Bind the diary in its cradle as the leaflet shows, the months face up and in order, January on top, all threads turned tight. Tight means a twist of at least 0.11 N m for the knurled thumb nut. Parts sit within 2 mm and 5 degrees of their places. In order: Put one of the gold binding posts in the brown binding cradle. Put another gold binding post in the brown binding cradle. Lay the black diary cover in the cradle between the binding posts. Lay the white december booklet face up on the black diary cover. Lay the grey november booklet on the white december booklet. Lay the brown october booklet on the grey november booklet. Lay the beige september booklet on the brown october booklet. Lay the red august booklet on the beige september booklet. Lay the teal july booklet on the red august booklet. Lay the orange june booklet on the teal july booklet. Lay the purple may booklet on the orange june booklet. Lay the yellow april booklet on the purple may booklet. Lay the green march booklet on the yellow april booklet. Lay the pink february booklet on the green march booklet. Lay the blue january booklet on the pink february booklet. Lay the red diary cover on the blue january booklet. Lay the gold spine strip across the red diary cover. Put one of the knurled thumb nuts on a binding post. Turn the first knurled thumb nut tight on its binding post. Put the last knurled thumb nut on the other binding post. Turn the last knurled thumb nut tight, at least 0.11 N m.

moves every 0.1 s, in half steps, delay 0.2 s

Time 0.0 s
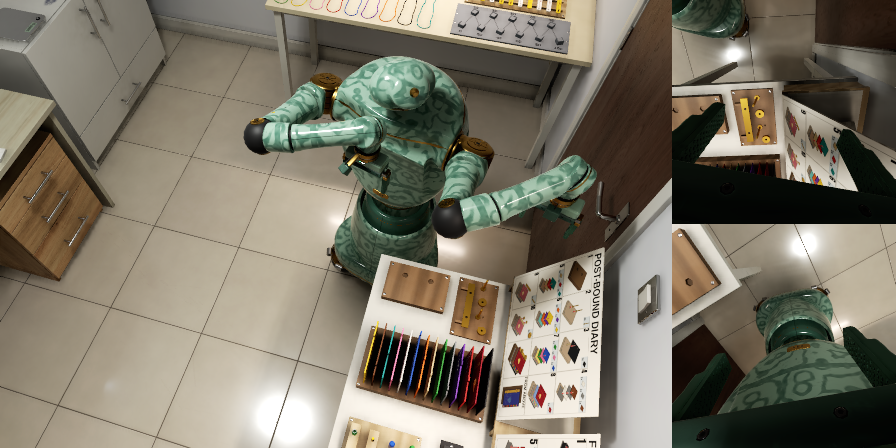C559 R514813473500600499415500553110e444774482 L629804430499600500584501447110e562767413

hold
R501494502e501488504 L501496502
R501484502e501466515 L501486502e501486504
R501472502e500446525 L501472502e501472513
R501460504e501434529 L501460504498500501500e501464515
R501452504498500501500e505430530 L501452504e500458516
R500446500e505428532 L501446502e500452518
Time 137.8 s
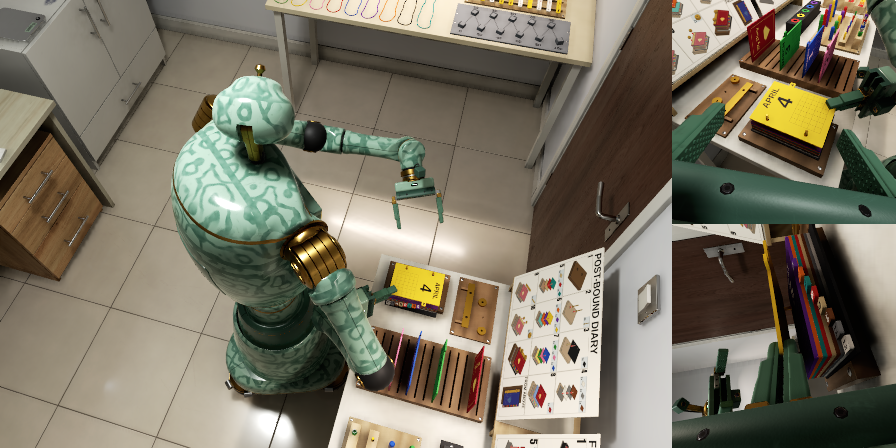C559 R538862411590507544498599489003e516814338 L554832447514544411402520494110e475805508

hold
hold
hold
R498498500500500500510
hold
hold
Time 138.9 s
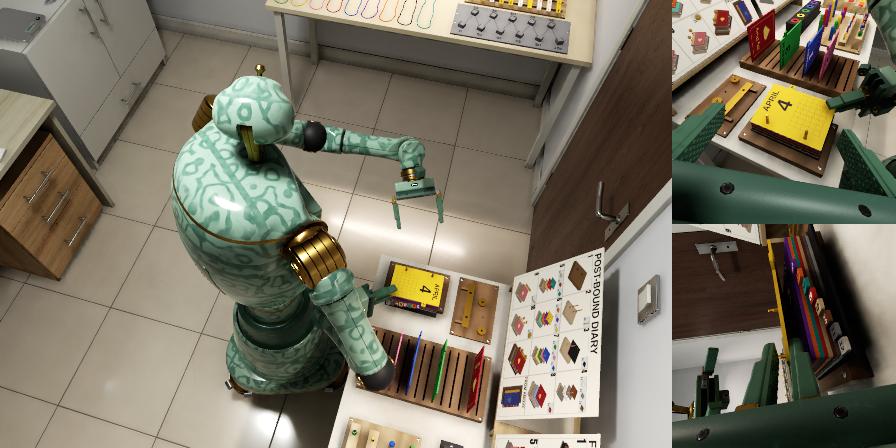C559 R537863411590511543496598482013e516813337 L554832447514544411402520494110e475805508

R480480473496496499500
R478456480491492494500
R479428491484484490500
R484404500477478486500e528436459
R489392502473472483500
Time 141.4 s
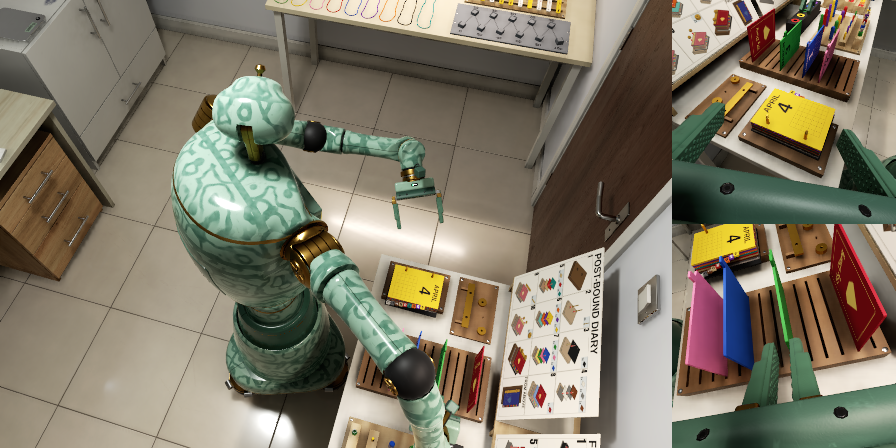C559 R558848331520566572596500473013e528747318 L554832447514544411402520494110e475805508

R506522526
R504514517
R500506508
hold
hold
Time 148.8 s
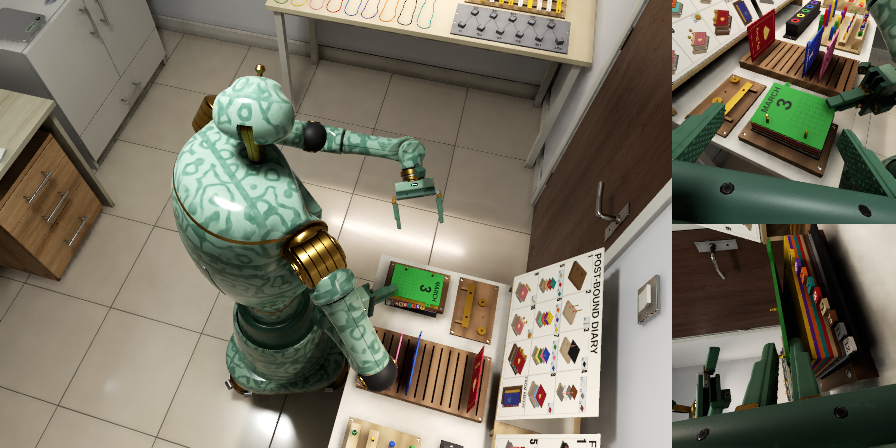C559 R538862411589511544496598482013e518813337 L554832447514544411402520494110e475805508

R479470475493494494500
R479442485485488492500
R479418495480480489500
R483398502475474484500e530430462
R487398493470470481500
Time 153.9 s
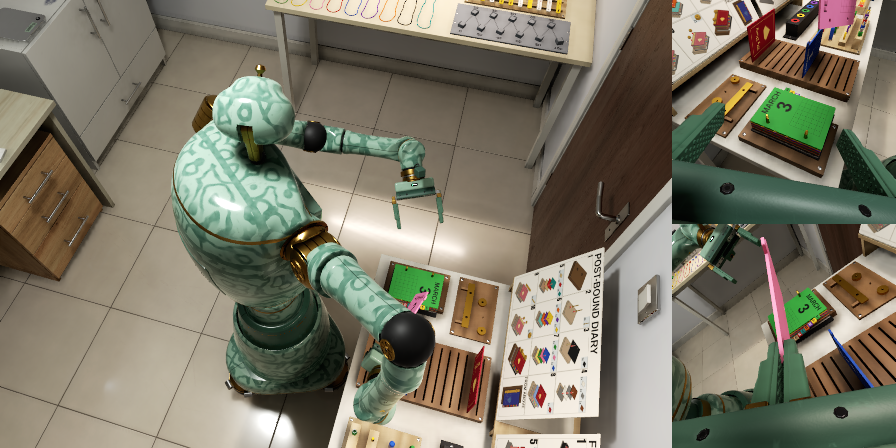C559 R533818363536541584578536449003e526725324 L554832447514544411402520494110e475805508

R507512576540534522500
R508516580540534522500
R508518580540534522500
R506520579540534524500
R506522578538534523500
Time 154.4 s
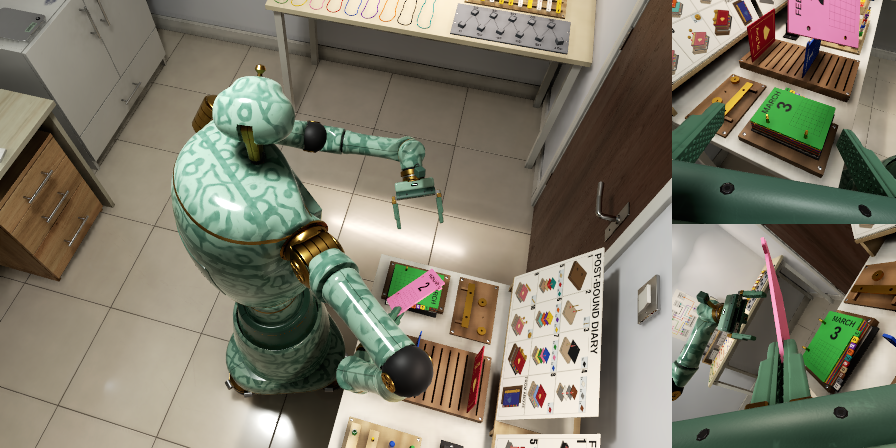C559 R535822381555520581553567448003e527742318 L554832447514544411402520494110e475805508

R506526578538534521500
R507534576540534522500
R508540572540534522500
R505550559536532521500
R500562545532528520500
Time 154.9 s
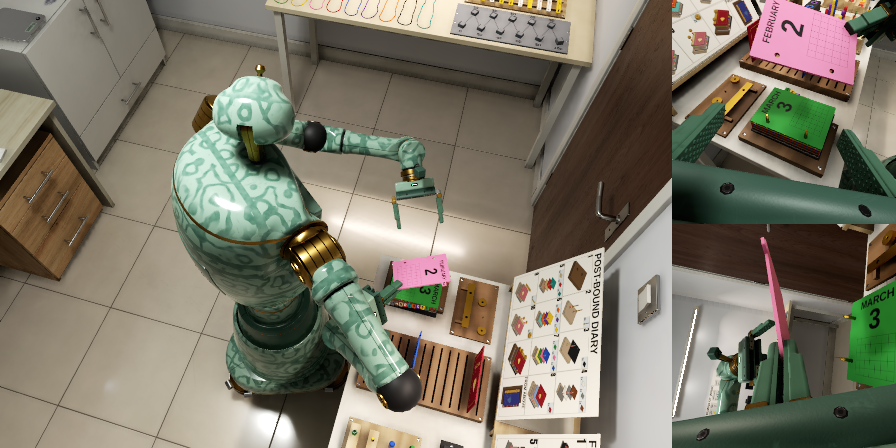C559 R537830402576506565521592467003e526777318 L554832447514544411402520494110e475805508

R498572528527524517500
R497578514522520513500e475572545
R495574503514514509500e481552537
R496558499509508506500
R498538500
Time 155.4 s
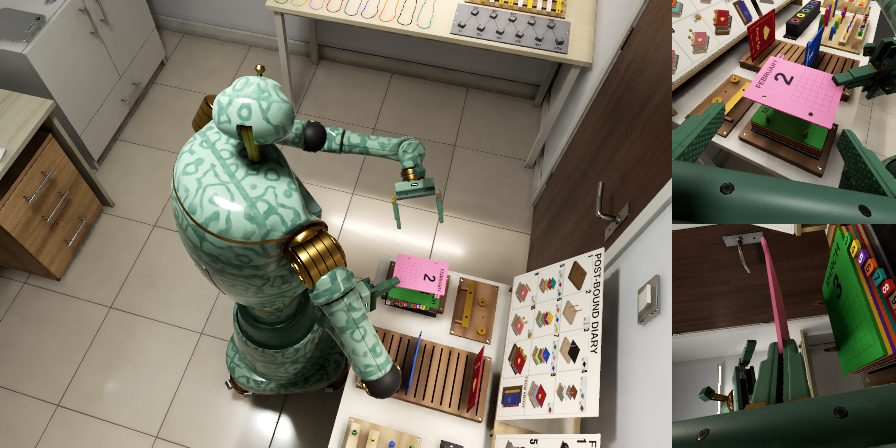C559 R538850411589503545501600491003e518809333 L554832447514544411402520494110e475805508

R498522500
R498512500
hold
R500500500500500500500
hold
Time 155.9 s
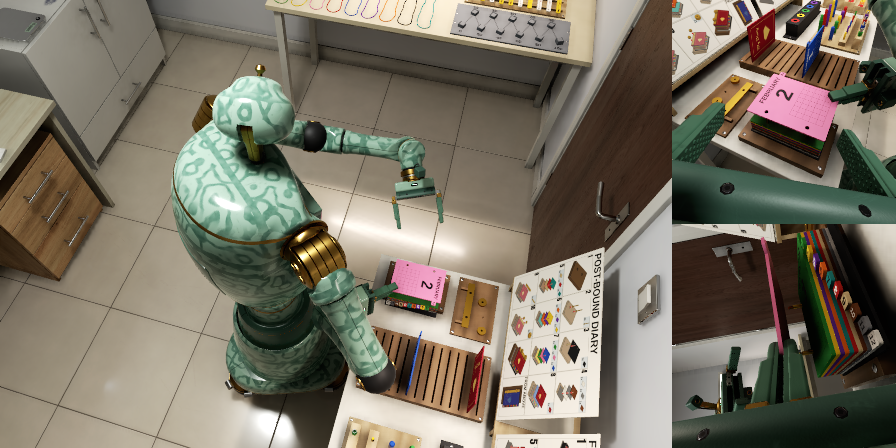C559 R538857411590504544499600493003e517812336 L554832447514544411402520494110e475805508

R500498500
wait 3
R500498500
hold
hold
R498498500
R498500500
R498502500
R498506500
R498508500
R498508500
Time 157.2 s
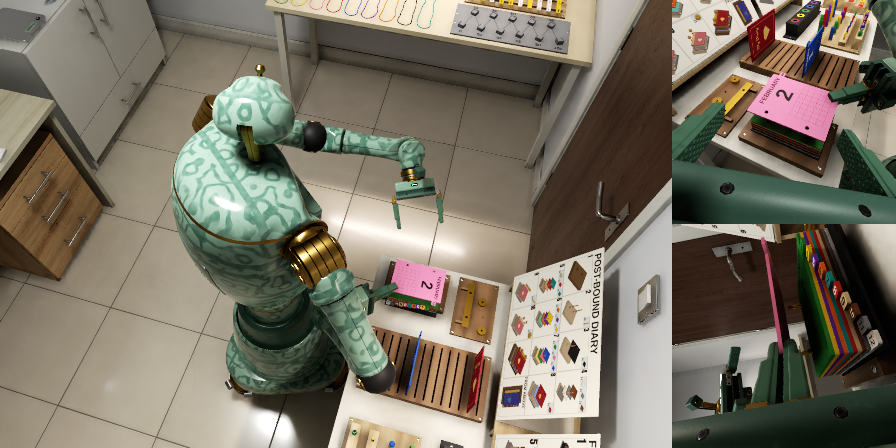C559 R538857411590504544499600493003e517812336 L554832447514544411402520494110e475805508

R498508500
R498510500
R498510500
R500510500
R500508500498500501500
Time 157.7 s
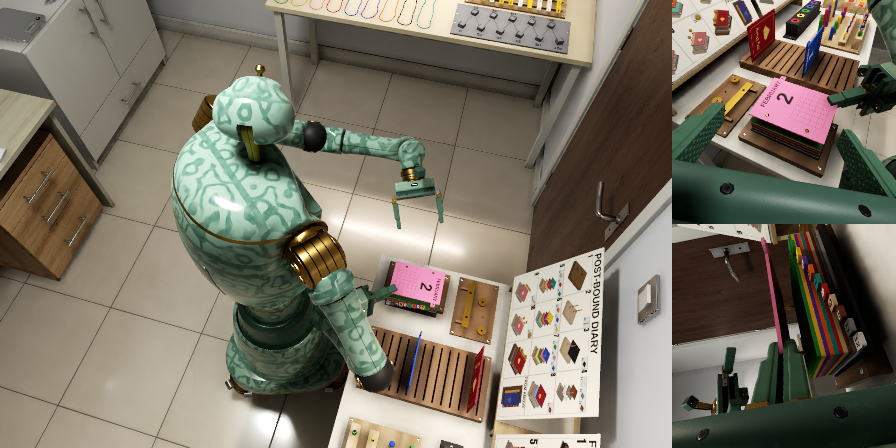C559 R537860411590504544499600493003e516813337 L554832447514544411402520494110e475805508

R500504502491500502500
R500500502487500503500
R500496502487500503500
R500496500489500504500
hold
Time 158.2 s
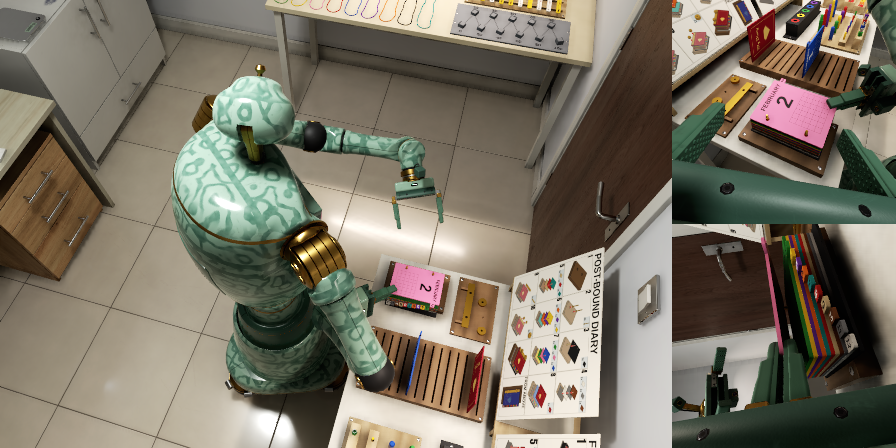C559 R537861412590509544497599485003e516813336 L554832447514544411402520494110e475805508

hold
hold
R498498500500500500510
hold
hold
R500500500
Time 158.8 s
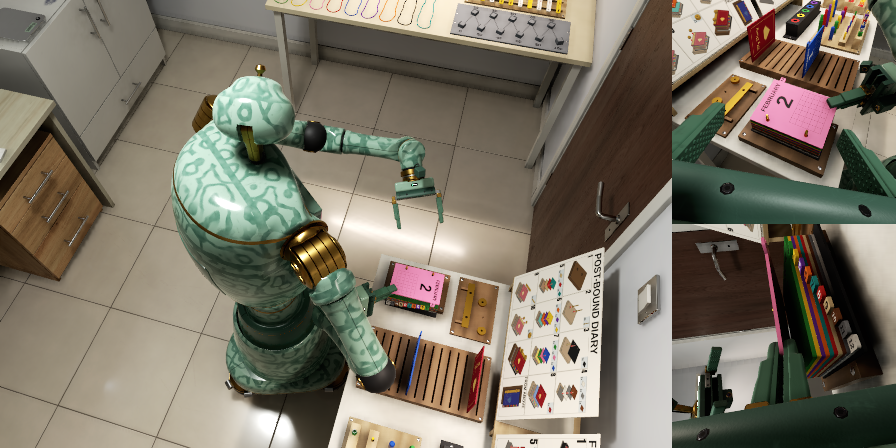C559 R537861411589512543496598482003e517813336 L554832447514544411402520494110e475805508

hold
hold
R497498497
R494498490
R488496481
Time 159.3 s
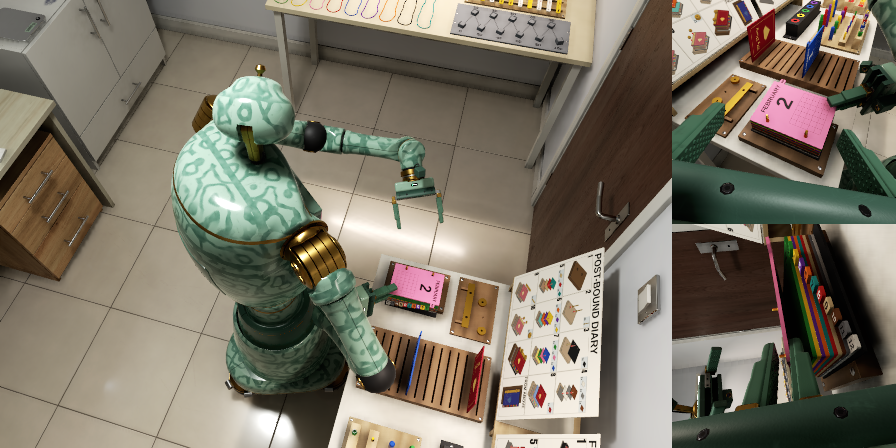C559 R537861411589512543496598482013e517813336 L554832447514544411402520494110e475805508

R483488476499498498500
R479470477493492494500
R477444484486486491500
R479418493480480489500
R483398502473474485500
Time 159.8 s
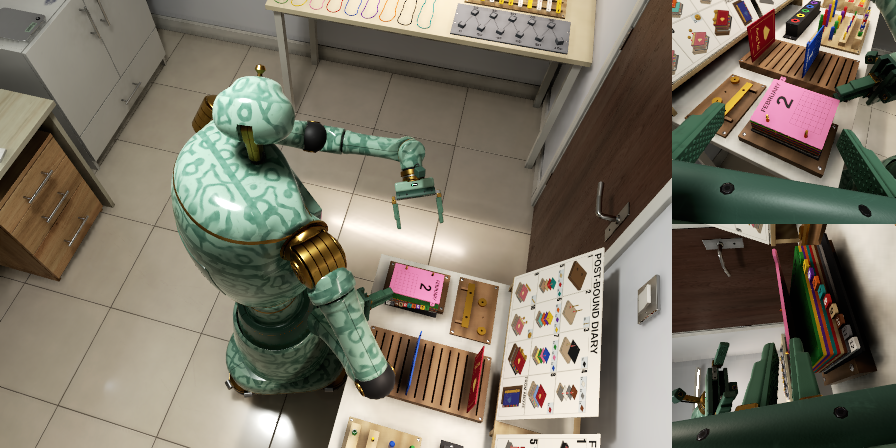C559 R533854406587511548500597477013e516807330 L554832447514544411402520494110e475805508

R490402491470470481500
R499420469468466478500
R505442442464462477500
R511464416462462477500
R517478401462462477500
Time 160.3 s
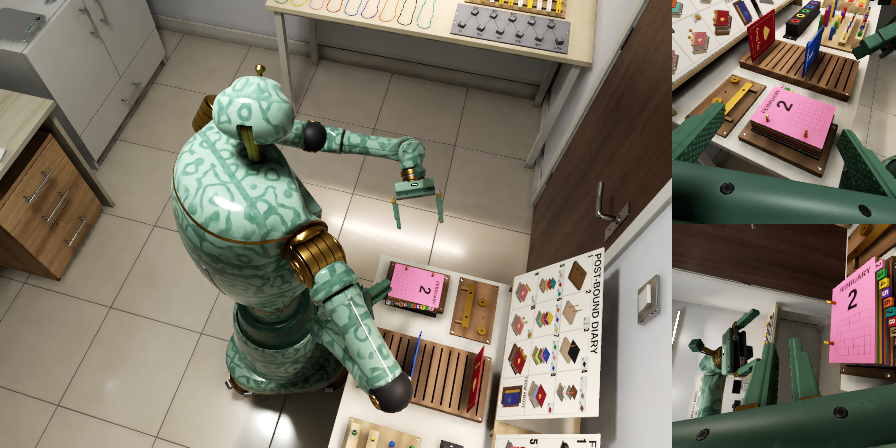C559 R531832399573515567526584453013e525778318 L554832447514544411402520494110e475805508

R518484395460462476500
R518488395460462476500
R516494397460462478500e497404514
R513508400462462479500
R512522404462462479500
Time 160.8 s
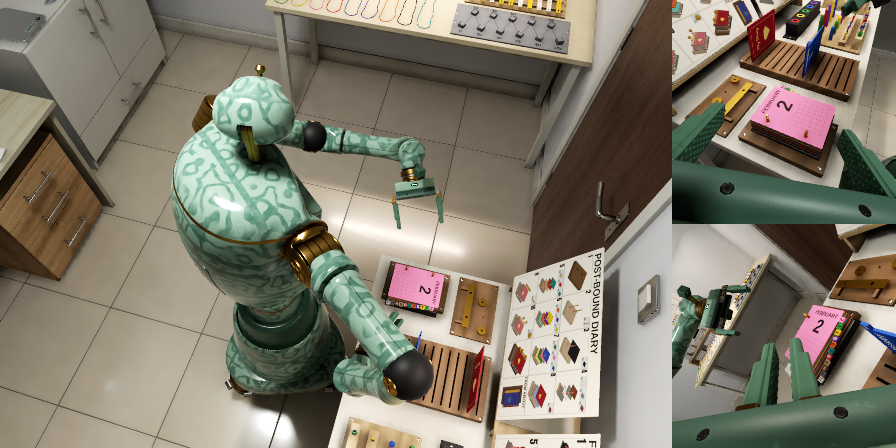C559 R535828371550531581560554442013e527742318 L554832447514544411402520494110e475805508

R511534408460462478500
R510542412460462476500
R508546414462462477500
R507548417462464479500
R510548430465468482500
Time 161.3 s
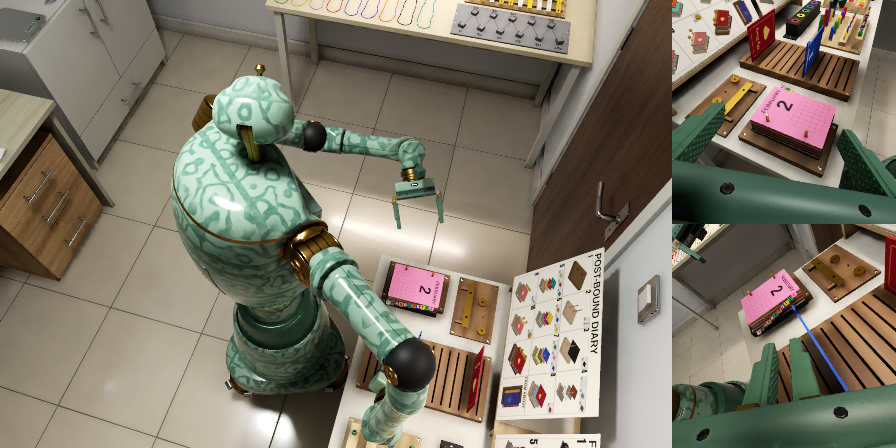C559 R538836348531550581586522453013e528738319 L554832447514544411402520494110e475804508

R511546453471474485500
R510544484482484490500
R509542512491492494500
R510540529495498497500
R509534533
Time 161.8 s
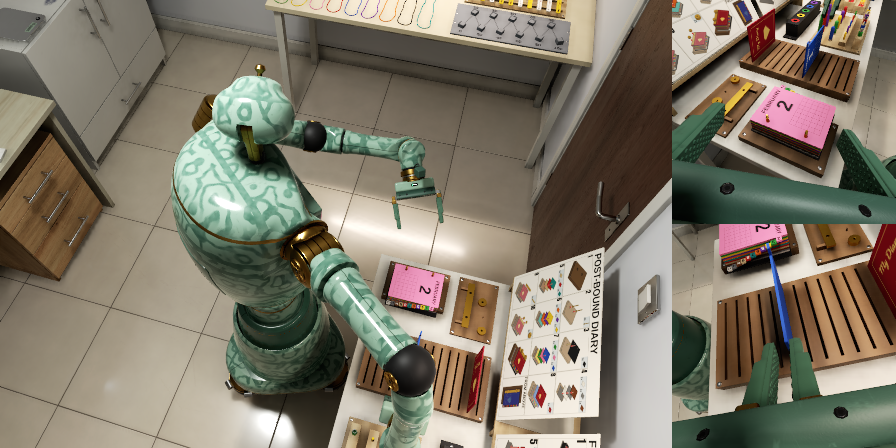C559 R541850337520566572596500473013e528744318 L554832447514544411402520494110e475804508

R507526530
R506518520
R502510511
R499504504
R500500502
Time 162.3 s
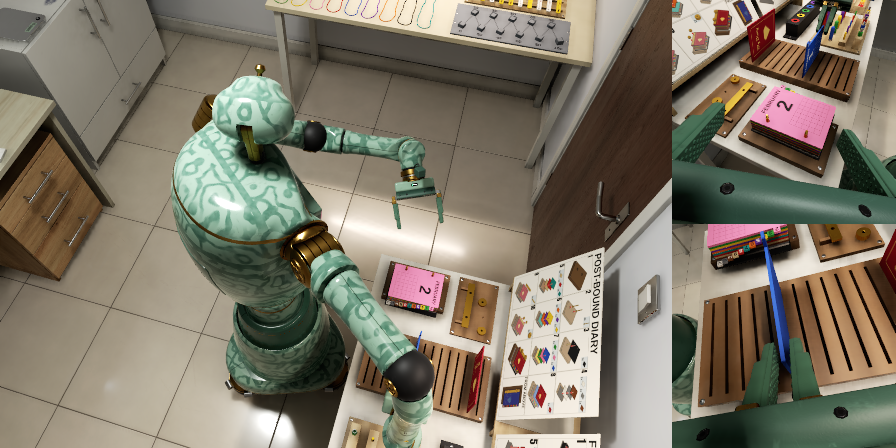C559 R543856343521567571596499473013e528748317 L554832447514544411402520494110e475804508

hold
hold
R500498500500500500487
hold
hold
hold
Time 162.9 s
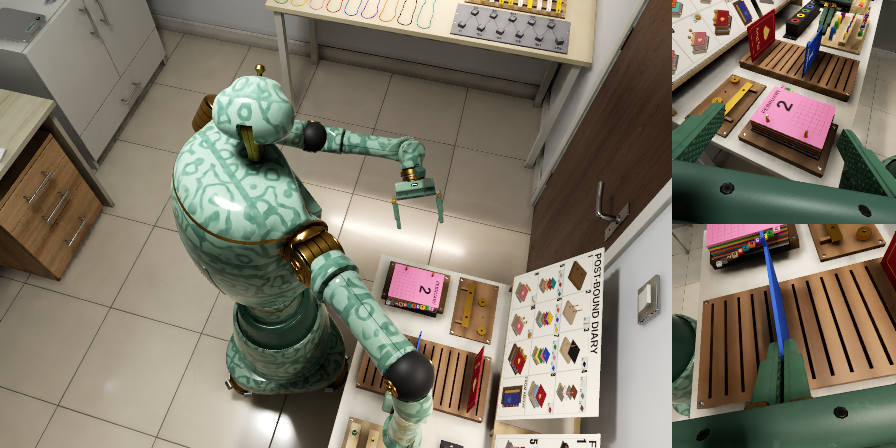C559 R543856343521567571596499473003e528748317 L554832447514544411402520494110e475804508

R498492500
R498476500
R500452500
R500424500
R500402500
R500386502
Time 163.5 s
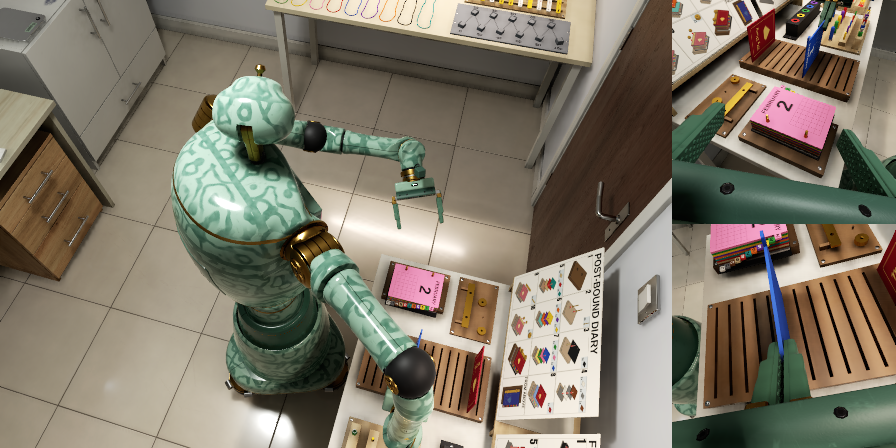C559 R543851343521567571596499472003e528743318 L554832447514544411402520494110e475804508

R499388506505500503500
R499402514509504504500
R498426524519512508500
R496452536528522513500
R494478544533528518500
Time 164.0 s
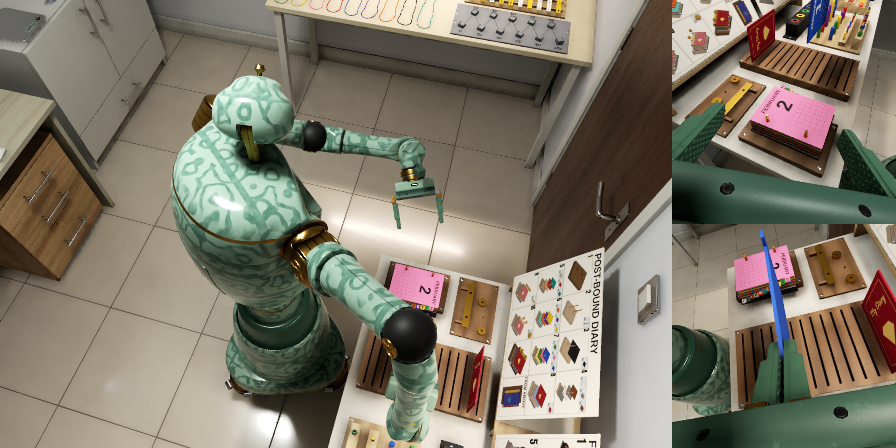C559 R543822345522565573595502470003e525717329 L554832447514544411402520495110e475804508

R494496552539532519500
R495504558542534522500
R494506562542534522500
R495508567540536522500
R495512573540536522500
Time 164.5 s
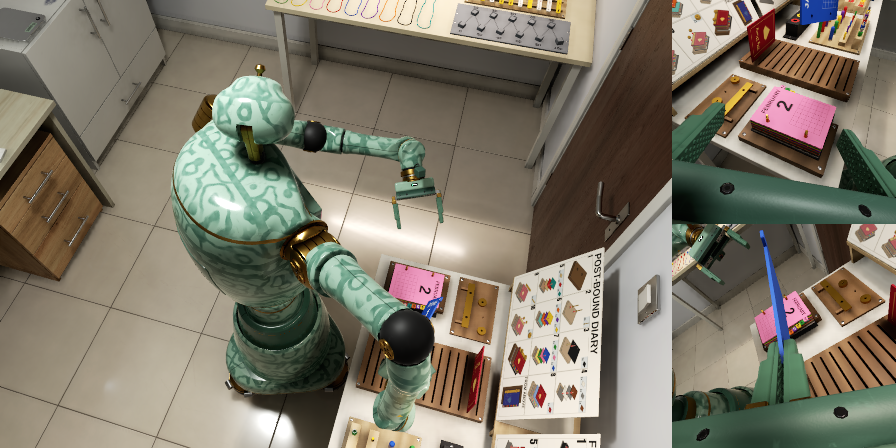C559 R541818357532546583583529452003e525722325 L554832447514544411402520494110e475804508

R496514579540534522500
R495516581540534522500
R495518583540534522500
R497520583540534522500
R497522583540534524500
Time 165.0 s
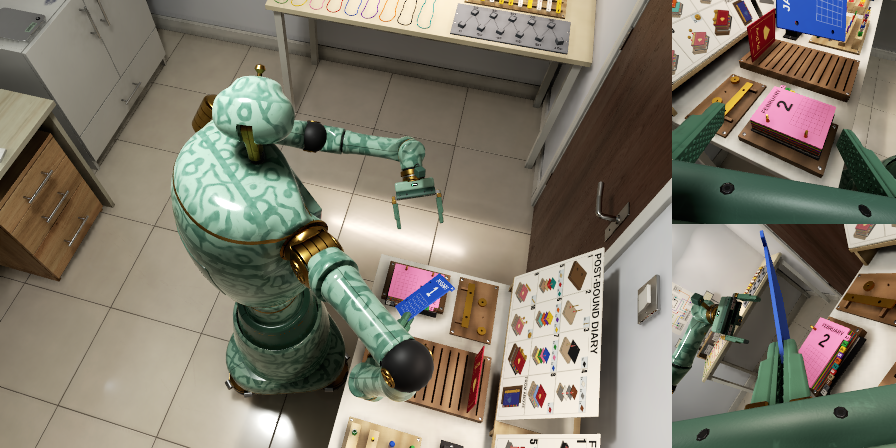C559 R540821377553522582555564447003e527740318 L554832447514544411402520494110e475804508

R495526581538534523500
R494532579538534521500
R495538575538534521500
R494550562536532521500
R491564547533528518500
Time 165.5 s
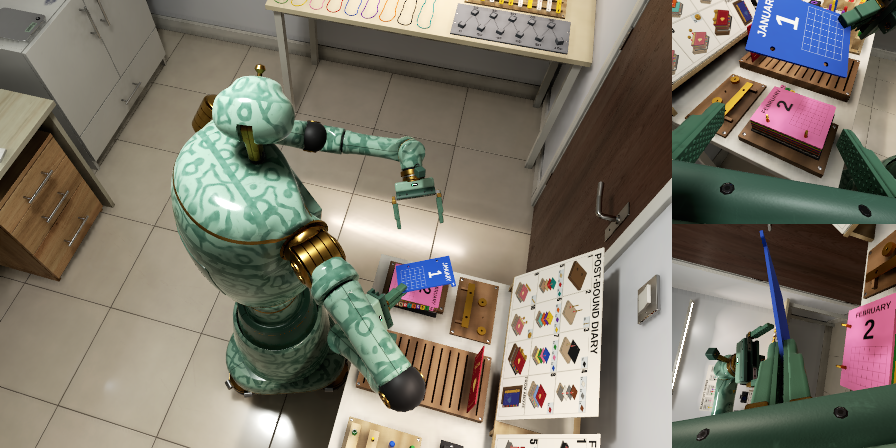C559 R540829400575507566524590463003e527775318 L554832447514544411402520494110e475804508

R489574530527522515500
R491578514522518513500
R491572504516514510500
R494558501509508506500
R496538501503504505500
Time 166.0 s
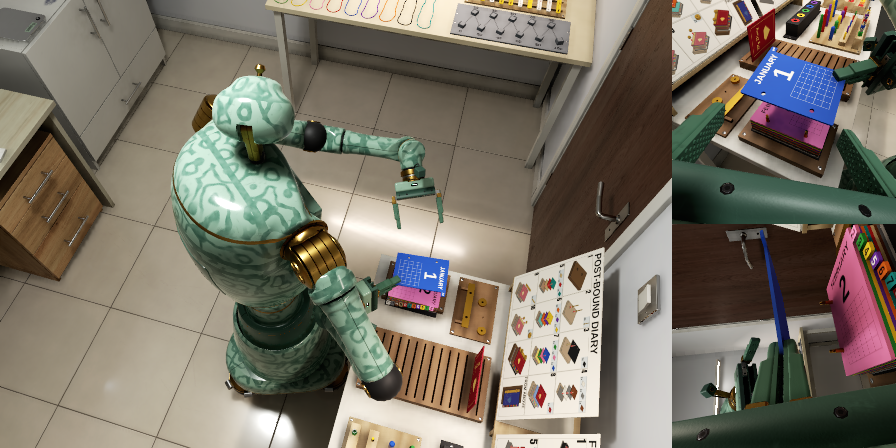C559 R538846411588503548503599488003e519806331 L554832447514544411402520494110e475804508

R498522500e503512513
R500512500500500500500e506506508
hold
hold
hold
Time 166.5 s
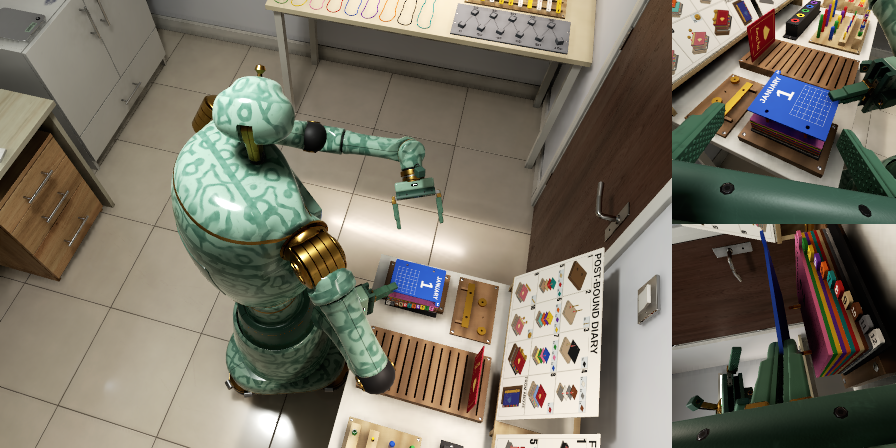C559 R537856411590504544499600493003e516812335 L554832447514544411402520494110e475805508

hold
R500502500
R498506500
R498508500
R498508500
R500508500
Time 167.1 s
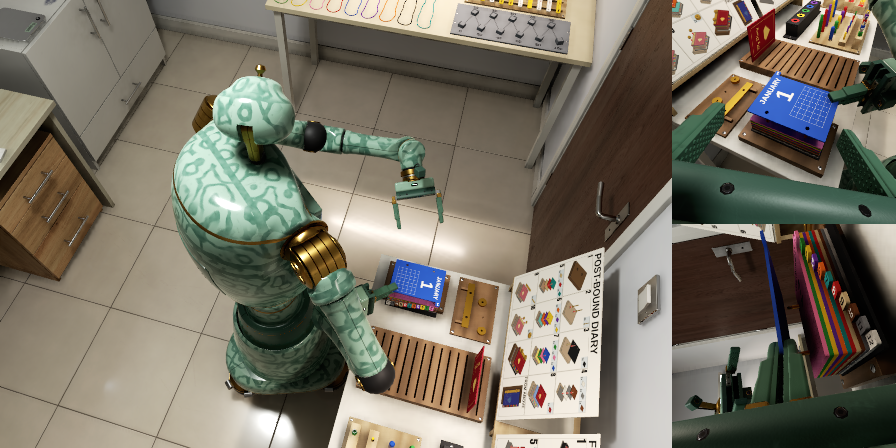C559 R537857411590504544499600493003e516813336 L554832447514544411402520494110e475805508

R500510500
R500510500
R500508500498500501500
R500506500
R500502500493500503500
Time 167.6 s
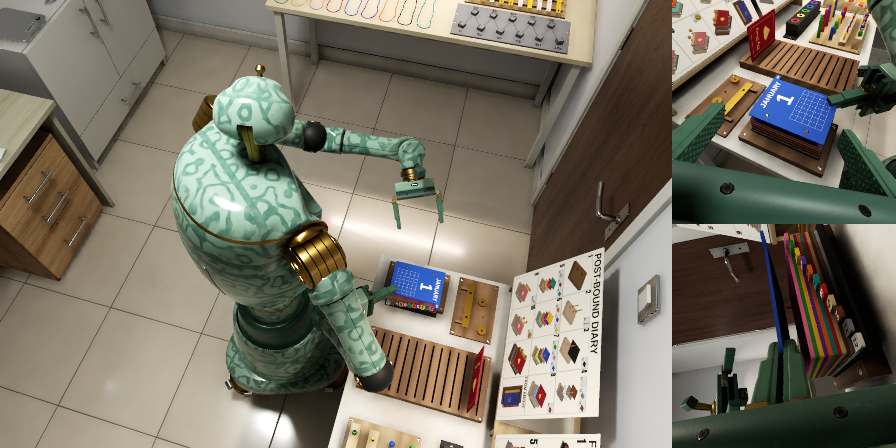C559 R537860411590504544500600493003e516814337 L554832447514544411402520494110e475805508

R498496501489500504500
R498494501487500503500
R500494500489500502500
R500496500494500501500
hold
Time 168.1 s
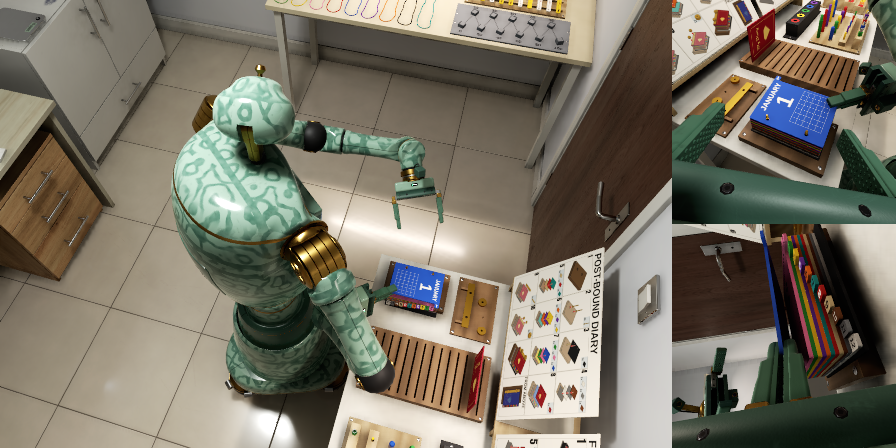C559 R537860411590510543496599484003e517813336 L554832447514544411402520494110e475805508

R500498500
hold
hold
R500500500500500500510
hold
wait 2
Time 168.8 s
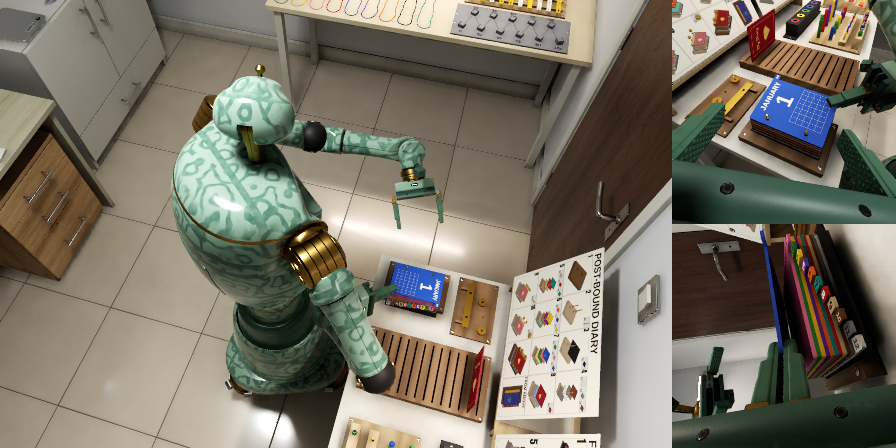C559 R538860412589511543496598482011e517812336 L554832447514544411402520494110e475805508

R497498495
R494498490
R488496483
R483490476499498498500
R479474477493492496500
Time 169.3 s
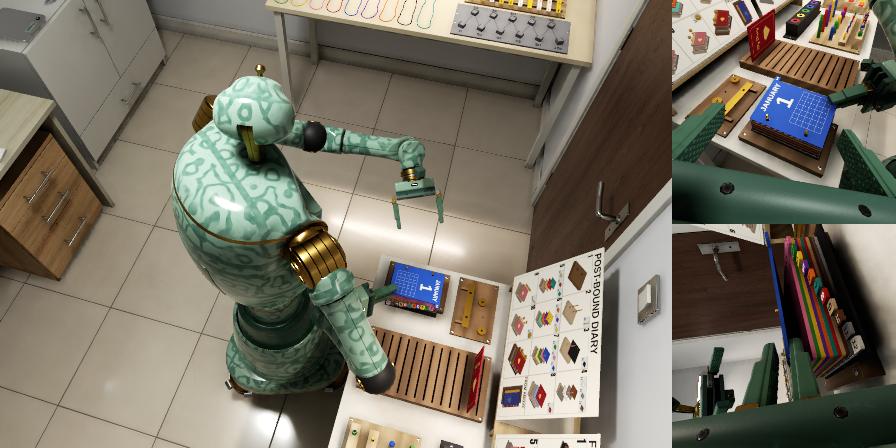C559 R537860411589511543496598482013e516812335 L554832447514544411402520494110e475805508

R477448484487488493500
R479424493480482489500
R487406501475474484500
R499406494471470483500
R513420472470468481500
